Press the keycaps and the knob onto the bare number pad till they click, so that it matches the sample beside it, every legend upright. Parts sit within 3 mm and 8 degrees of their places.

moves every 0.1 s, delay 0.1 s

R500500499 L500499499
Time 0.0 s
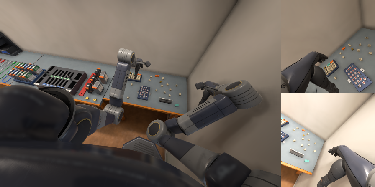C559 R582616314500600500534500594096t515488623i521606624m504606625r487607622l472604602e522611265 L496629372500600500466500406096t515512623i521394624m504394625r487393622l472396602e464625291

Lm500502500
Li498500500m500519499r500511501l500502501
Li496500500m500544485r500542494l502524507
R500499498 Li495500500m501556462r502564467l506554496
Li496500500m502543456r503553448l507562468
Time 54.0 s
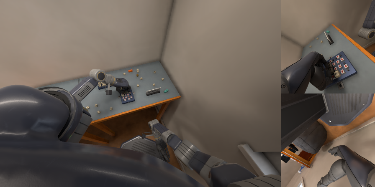C559 R543696237534473410512596476096t515488623i521606624m504606625r487607622l472604602e554629247 L471651343500600500407500464000t518464606i519444608m506457574r490460566l479461559e400605275

L501502499t500498500i501505500
L501502499t500497500
L501505499t500496500
L500509498t500496500i500501500
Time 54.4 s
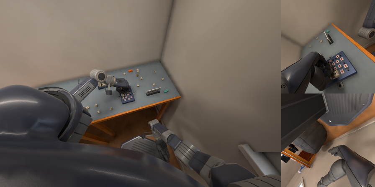C559 R543696237534473410512596476096t515488623i521606624m504606625r487607622l472604602e554629247 L472652344500600500407501464000t518462606i520449608m506457574r490460566l479461559e401606275

L500513498t500496500
L499518498
L500520498499500501500
hold
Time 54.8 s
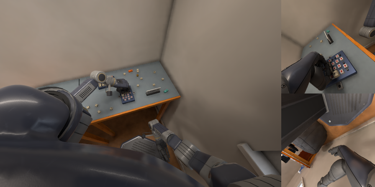C559 R543696238534473410512596476096t515488623i521606624m504606625r487607622l472604602e554629249 L472654345502600501407502463000t517461604i520449605m506456574r490460566l479461559e401607275

Lt500499502
hold
hold
L499504498t500511503i497484504
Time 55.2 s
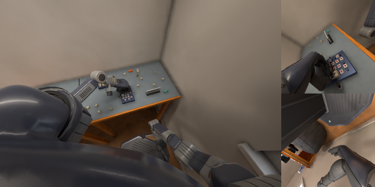C559 R543696238534473410512596476096t515488623i521606624m504606625r487607622l472604602e554629249 L472654345502600501407502463000t517461604i520450604m506456574r490460566l479461559e401607275

L498490498t500520503i496473503
L493486500t500521502i496470502
L484486502501501500500t500512501i498483499e492489498
L470488503501502500500t500501500i500500499e489487494
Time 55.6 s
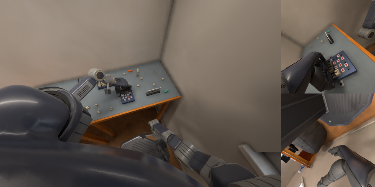C559 R543695237534473410512596475096t515488623i521606624m504606625r487607622l472604602e554629247 L468649344500600500407500464027t517481607i516421607m506456574r490460566l479461559e399604274

L457489506500503499500i501507500e489487491
L445491509500504498500e489488491
L438492511500504499500e490487493
L433494511501504499500t499499500e491487498
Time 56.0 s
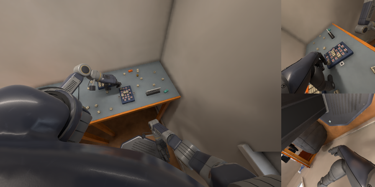C559 R543696237534473410512596476096t515488623i521606624m504606625r487607622l472604602e554629247 L449646347502600500405502469022t517479607i517428607m506456574r490460566l479461559e395600271

L431496511501505499500i500501500e492486504
L432500511500505499500e493486510
L436504511500504499500e495486517
L443511510501504499500e498489520
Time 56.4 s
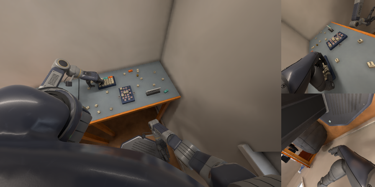C559 R543696237534473410512596476096t515488623i521606624m504606625r487607622l472604602e554629247 L416646353505600501403505476020t516478607i517429607m506456574r490460566l479461559e391593274

L452517508501504499500e502492523
L465525505e505498523
L478529502500501501500e507503520
L489521500500501501500e506503512
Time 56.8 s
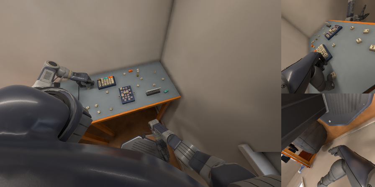C559 R543696237534473410512596476096t515488623i521606624m504606625r487607622l472604602e554629247 L400656356507600501402507479020t516478607i517429607m506456574r490460566l479461559e393591283

L497507499
hold
hold
hold
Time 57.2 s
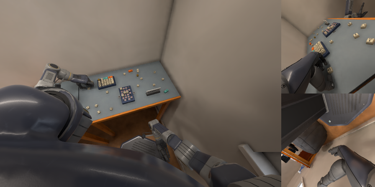C559 R543696237534473410512596476096t515488623i521606624m504606625r487607622l472604602e554629247 L399658356506600501402506480020t516478607i517429607m506456574r490460566l479461559e394592284

hold
hold
L501499500
hold
L501499499
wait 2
L501502498500503500500t501496500i500505501
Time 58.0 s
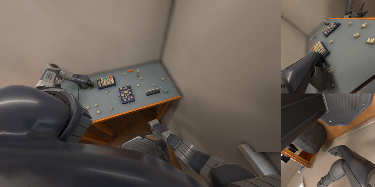C559 R543696237534473410512596476096t515488623i521606624m504606625r487607622l472604602e554629247 L399658356506600501402506480020t516478607i517429607m506456574r490460566l479461559e394592284

L502505498500507500500
L502505499
L501502499t501497500i501506500
Li501506500
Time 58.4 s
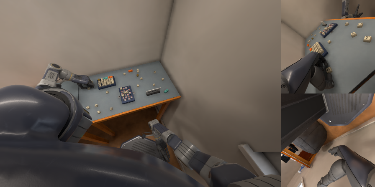C559 R543696237534473410512596476096t515488623i521606624m504606625r487607622l472604602e554629247 L400660356506600501401506486014t517474607i517433608m506456574r490460566l479461559e395592287

hold
Lt500497500i501506500
Lt500497500i501506500
L501500499t500496500i501506500
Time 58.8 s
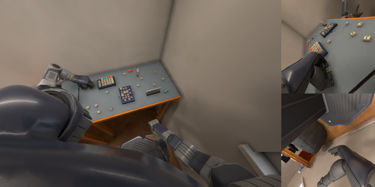C559 R543696237534473410512596476096t515488623i521606624m504606625r487607622l472604602e554629247 L400660356506600501401506486008t518471607i518440609m506456574r490460566l479461559e395592287

Lt500500499i500501499
Lt500498498i500503497m500500499r500500499l500500499
L500499499t500497498m500500497r500500497l501500497
L500497499i500504498
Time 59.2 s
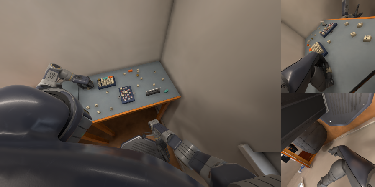C559 R543696237534473410512596476096t515488623i521606624m504606625r487607622l472604602e554629247 L400660356506600501401506486006t517470607i518442608m506456574r490460566l479461559e395592287

L502494499m500500497r500500497
L509482498i501505498m500500497r500500497l500499498
L518471497500499500500m500500497r500500497
L532471496500498500500e493499481
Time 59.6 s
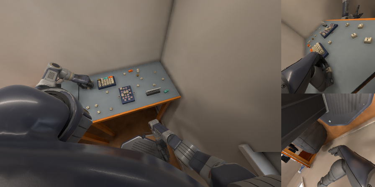C559 R543696237534473410512596476096t515488623i521606624m504606625r487607622l472604602e554629247 L401656356506600501401506486006t518469607i518441608m506456570r490460562l479461556e394591285

L545477494500497500500m500500497r500499498l500499498e496503481
L557485493500496500500e500509483
L565491493500496500500e504513487
L571496493500496499500e507515492
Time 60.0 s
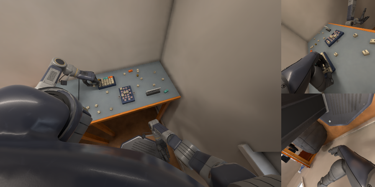C559 R543696237534473410512596476096t515488623i521606624m504606625r487607622l472604602e554629247 L423646354505600501402505481006t518469607i518441609m507456567r490459560l479459554e393594276

L573499492500495499500e509515498
L572502492500495499500e511515503
L568505493501496500500e512514508
L560507493501496500500e512512510
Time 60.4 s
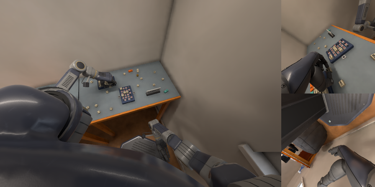C559 R543696237534473410512596476096t515488623i521606624m504606625r487607622l472604602e554629247 L453647351506600501403506474006t518469607i518441609m507456566r490459559l479459554e397601277

L551507494500496499500
L537507495500497499500
L524506496
L511503498
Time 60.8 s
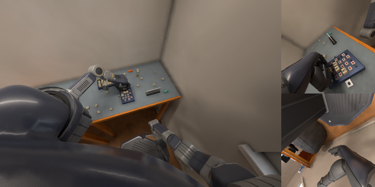C559 R543696237534473410512596476096t515488623i521606624m504606625r487607622l472604602e554629247 L473650349506600501405506470006t518469607i518441609m507456566r490459559l479459554e401605280

hold
hold
L500499499
L501499499500499500500
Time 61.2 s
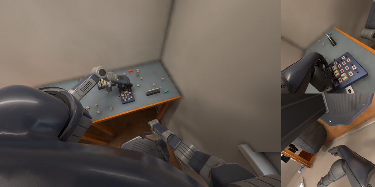C559 R543696237534473410512596476096t515488623i521606624m504606625r487607622l472604602e554629247 L474651349506600502405506470006t518469607i518441609m507456566r490459559l479459554e402605280

L501500499500497500500
L501501499500495500500
L500503499500496500500
L500504498
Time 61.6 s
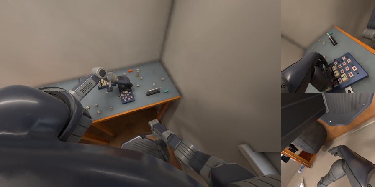C559 R543696237534473410512596476096t515488623i521606624m504606625r487607622l472604602e554629247 L475651349506600502406506465006t518469607i518441609m507456566r490459559l479459554e402606279

L500505499
L501504499
L501502499
hold
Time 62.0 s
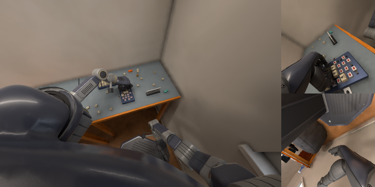C559 R543696237534473410512596476096t515488623i521606624m504606625r487607622l472604602e554629247 L475653349506600501407506465006t518469607i518441609m507456566r490459559l479459554e402607279

hold
Li501504498r500499499
Lt500499500i500501500r500499500
Lt500501500i500499500r500501500
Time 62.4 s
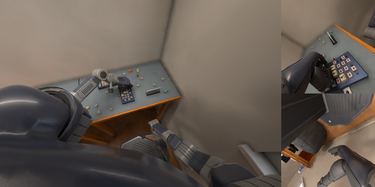C559 R543696237534473410512596476096t515488623i521606624m504606625r487607622l472604602e554629247 L475654349506600502407506465005t518469607i519441609m507456566r490459559l479459553e402607279

Lt500503500i500498500r500501500
Lt500503500i500497499
Li500496500m500500501r500500501l500500501
Lt500498500i499497500m500500504r500500502l500501502
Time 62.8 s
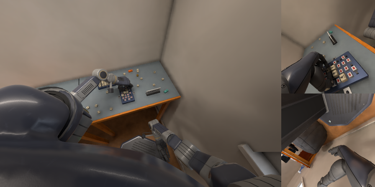C559 R543696237534473410512596476096t515488623i521606624m504606625r487607622l472604602e554629247 L475654349506600502407506465010t518472607i518438608m507456567r491460559l479459554e402607279

L500498499m500500506l500501504
L500497499500500501500i500500499m500500506r500500502l500501504
L501494499499500503500i500500499r500500502l500501504
L501491499499500506500l500500502
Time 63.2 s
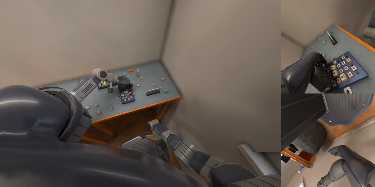C559 R543696237534473410512596476096t515488623i521606624m504606625r487607622l472604602e554629247 L474653349505600501407505465008t518470607i518437608m507457573r491460562l478461557e402606279

L501493499m500500501r500500502
Lr499500502l501500501
L501499498
Lr500500502
Lt500496499i501504500r500500502
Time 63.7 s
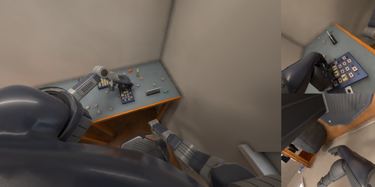C559 R543696237534473410512596476096t515488623i521606624m504606625r487607622l472604602e554629247 L474651349500600500406500465008t518469607i518437608m507457574r490460564l479461560e401604282

Lt500495499i501505500
hold
Li500505500
Li500505500
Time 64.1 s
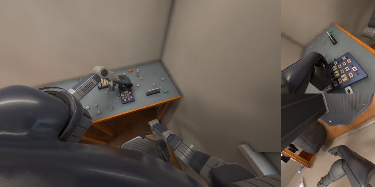C559 R543696237534473410512596476096t515488623i521606624m504606625r487607622l472604602e554629247 L474651349500600500406500465001t518465606i519441608m507457574r490460566l479461560e401604282

Lt499499500i500505500
Lt500498500i501505500
Lt500497501i501504500
Lt500497500
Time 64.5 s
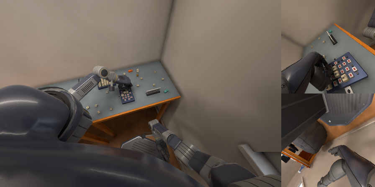C559 R543696237534473410512596476096t515488623i521606624m504606625r487607622l472604602e554629247 L474651349500600500406500465000t518463606i519447608m507457574r490460566l479461560e401604282

Lt500496500
Lt500496500
L500500498t500496500
Lt500499499i500503499r500500499l500500499
L501501499t500498498i500504498m500500498r500500497l500500498
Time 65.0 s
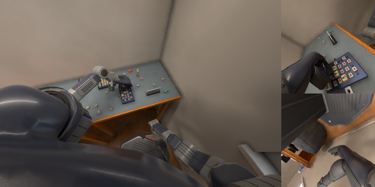C559 R543696237534473410512596476096t515488623i521606624m504606625r487607622l472604602e554629247 L474651349500600500406500465000t517460607i520448609m507457574r490460566l479461560e401604282

Lm500500497l500500497e499497503
Lm500500497r500500497
L500500499m500500497r500499498l501499498
L500502499m500500497r500499498l500499498
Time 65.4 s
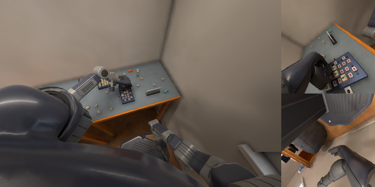C559 R543696237534473410512596476096t515488623i521606624m504606625r487607622l472604602e554629247 L474651349500600500406500465000t517460606i519449608m507456571r490460563l479461557e401604282

L500503499r500499498
L500507499
L501511498t501498499i501502499
L500516498499500501500t501495498i501504498m500500499l501500499
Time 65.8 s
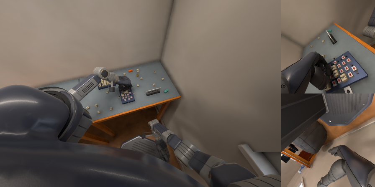C559 R543696237534473410512596476096t515488623i521606624m504606625r487607622l472604602e554629248 L475653349501600501407501464000t517460606i519450607m507456569r490459561l478460555e402605282

L500519498m500500497r500499498l501499498
L500520497r500499497
Lm500500497l500499498
Lm500499497r500499497l500500498
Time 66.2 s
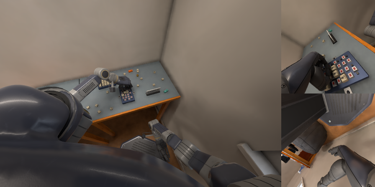C559 R543696238534473410512596476096t515488623i521606624m504606625r487607622l472604602e554629249 L475654351501600501407502464000t518461603i520450604m507456566r490458559l479459553e402605283

hold
L499516497l500500499
L499504497t500500502i499498502m500500502r500501501l500500501
L501490497t500509504i498487504m500501507r500503504l501501504
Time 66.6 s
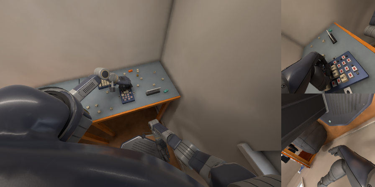C559 R543696238534473410512596476096t515488623i521606624m504606625r487607622l472604602e554629248 L474654350501600500407501464000t518460604i520449605m507455563r490457556l478459552e402605283

L511485500500502500500t499516503i497480502m499501509r500501505l501502507
L524485505501503499500t499516501i497482501r500501504
L540493510501505499500m500500505r500500503e515495535
L555500515501507499500l500500502e526496545
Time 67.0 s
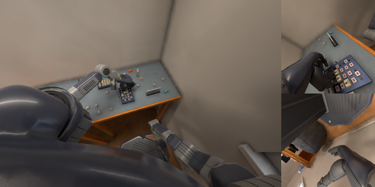C559 R543696237534473410512596476096t515488623i521606624m504606625r487607622l472604602e554629247 L482649351501600500405501467017t517475607i517430608m506457572r490459562l479461558e405603291

L566506519501508498500i500499500r500500502e538498549
L570510520501508497500r500500502e546499547
L568512519501508497500e550498541
L561513517502508498500r500500502e550497534
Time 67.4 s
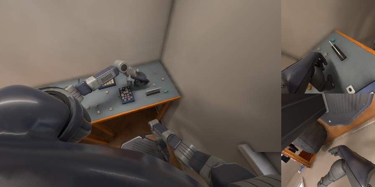C559 R542696237534473410512596476096t515488623i521606624m504606625r487607622l472604602e554629247 L509652359504600500402503479020t517478606i517428608m507457574r491460564l479461559e423602311

L547512512502506498500e541498522
L531510508501504498500
L515505504
hold
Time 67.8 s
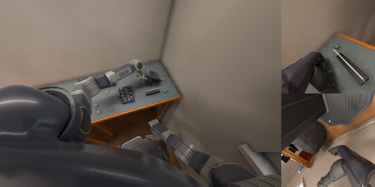C559 R542696237534473410512596476096t515488623i521606624m504606625r487607622l472604602e554629247 L527657365506600500401506487020t517478606i517428608m507457574r491460566l479461560e436601318

hold
hold
hold
hold
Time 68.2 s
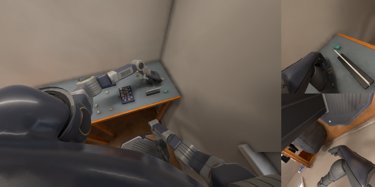C559 R542696237534473410512596476096t515488623i521606624m504606625r487607622l472604602e554629247 L528657365506600501401506487020t517478606i517428608m507457574r491460566l479461560e437601318

L500503499t501495500i501505500
L499506499
L499506499i501505500
Li500505500
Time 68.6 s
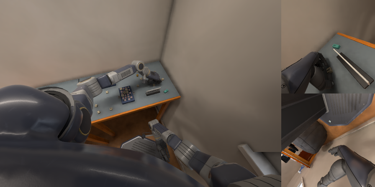C559 R542696237534473410512596476096t515488623i521606624m504606625r487607622l472604602e554629247 L527659365506600500401506487013t517473607i518433608m507457574r491460566l479461560e437602317

Lt500499500i500505500
Lt500499500i500505500
Lt500497500i501505500
Lt500496500i501505500
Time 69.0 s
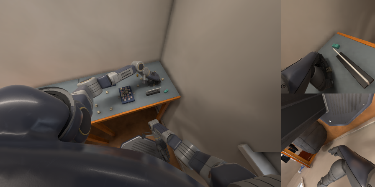C559 R542696237534473410512596476096t515488623i521606624m504606625r487607622l472604602e554629247 L527660365506600500401506487009t518471607i518439608m507457574r491460566l479461560e437602317

Lt500496500i501505500
L500500499t500496500i500505500
Lt500500499i500502499
L500500499500501500500t500498498i500503498m500500497r499500498l500500498
L500499499r500500497
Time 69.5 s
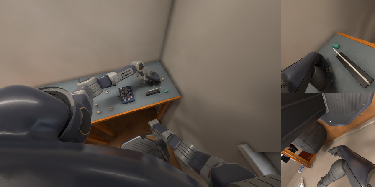C559 R542696237534473410512596476096t515488623i521606624m504606625r487607622l472604602e554629247 L527659365506600501401506487006t517470607i518442609m507457574r491460566l479461560e437602318

L499497498t501496498i501504498m500500497l501500497
L492493495500499500500t500496498i501505498m500500497r500500497
L483489491500498500500m500500497r500500497l501500498
L470486484500497500500
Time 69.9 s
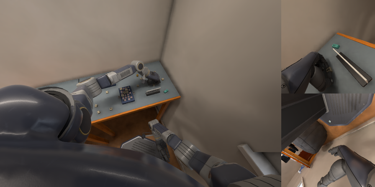C559 R542696237534473410512596476096t515488623i521606624m504606625r487607622l472604602e554629247 L526658364506600500401506487005t518469607i518441609m507456571r491460563l479461557e435602317

L458485478500496500500m500500497r500499498l500500498e459503475
L448485474500495500500e453504466
L442485472500494500500e454505457
L440487470500494501500r499499499l500499499e458504450
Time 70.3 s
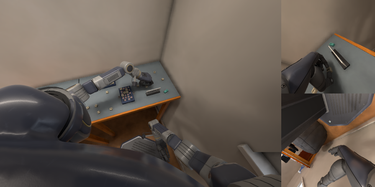C559 R542696237534473410512596476096t515488623i521606624m504606625r487607622l472604602e554629247 L509652356507600502402507481005t518468607i518441609m507456567r491459560l479461555e418604306

L441489470499495501500e464502446
L446494472499496501500e471500448
L452499476499496500500e478498452
L465505482499497500500
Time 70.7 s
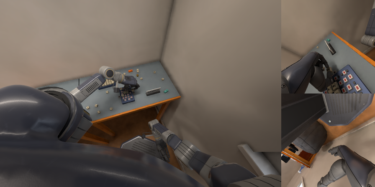C559 R543696237534473410512596476096t515488623i521606624m504606625r487607622l472604602e554629247 L484648344506600502404507473005t518468607i518441609m507456567r490458559l479460554e403605283

L477510488499498501500
L489508494
L497503498
hold
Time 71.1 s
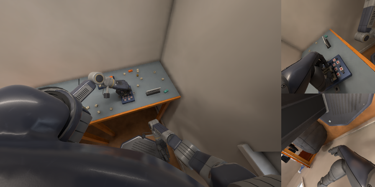C559 R543696237534473410512596476096t515488623i521606624m504606625r487607622l472604602e554629247 L473651339506600502405506470005t518468607i518441609m507456567r490458559l479460554e399605271

hold
L500500499500496500500
L499501499500493500500
L500501499500495500500
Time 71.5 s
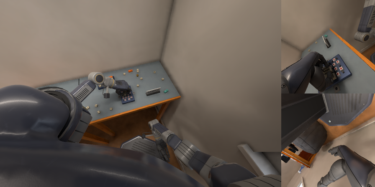C559 R543696237534473410512596476096t515488623i521606624m504606625r487607622l472604602e554629247 L473651339506600502405506468005t518468607i518441609m507456567r490458559l479460554e399606270

L500502499
L500503499
L500504499
hold
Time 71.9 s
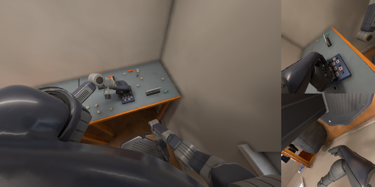C559 R543696237534473410512596476096t515488623i521606624m504606625r487607622l472604602e554629247 L473652339506600502407506464005t518468607i518441609m507456567r490458559l479460554e400607268

hold
Lt500499499i501505498
Li500502499
Lt500501500i500499500
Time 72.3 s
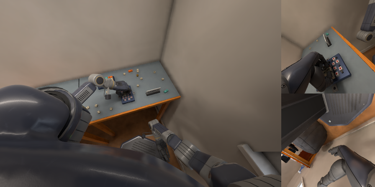C559 R543696237534473410512596476096t515488623i521606624m504606625r487607622l472604602e554629247 L473652339506600502407506464005t518468607i518440609m507456567r490458559l479460554e400607268

Lt500503500i500498500
Lt500504501i500497500
Lt500503501
hold
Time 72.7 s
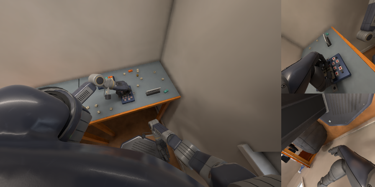C559 R543696237534473410512596476096t515488623i521606624m504606625r487607622l472604602e554629247 L472653339506600502407506464008t518470606i518438609m507456567r490458559l479460554e400607268

L501499499
L501498499t500502501
L500495498499500503500t500502500
L500493499498500506500t500501500i500499500
